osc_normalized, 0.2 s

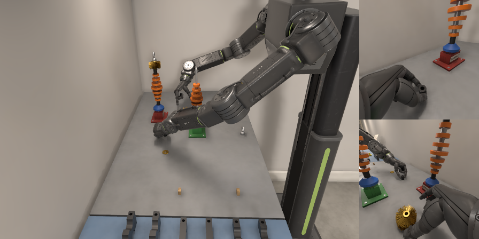R 480 -273 67, -29 50 -82, 87 50 -1, 51, tips 13 -4 104, 13 82 106, 6 37 62, -8 34 56, -18 33 50. L 566 -34 20, -15 -55 -82, -97 26 -1, 5, tips 13 -27 104, 13 -52 105, 6 -38 53, -8 -35 48, -18 -34 44. Base. Camera 412 975 663, 7 -87 -49, -100 -5 -4

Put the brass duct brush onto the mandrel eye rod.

[0.000, 0.000, 0.000, 0.000, 0.000, 0.000, -0.27, 0.000, 0.000, 0.000, 0.000, 0.000, 0.000, 0.000, 0.000, 0.000, 0.000, 0.000, 0.000, 0.000, 0.000, 0.000, -0.006, 0.003, 0.166, 0.001, 0.002, -0.014, 1.00, 0.000, 0.000, 0.000, 0.000, 0.000, 0.000, 0.000, 0.000, 0.000, -0.006, -0.006, -0.004, -0.001, -0.006, -0.006, 0.000, 0.000, 0.000]
